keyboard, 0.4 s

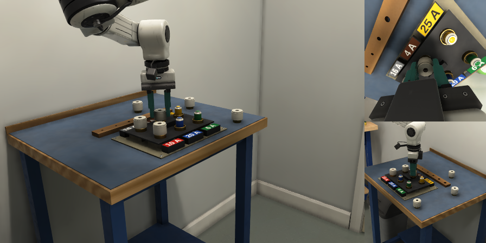R -76 312 1002, 0 100 0, 100 0 8, 35. Base. Camera 373, -1 32 95, 100 3 0

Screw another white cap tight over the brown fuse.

> a1 e50 x10
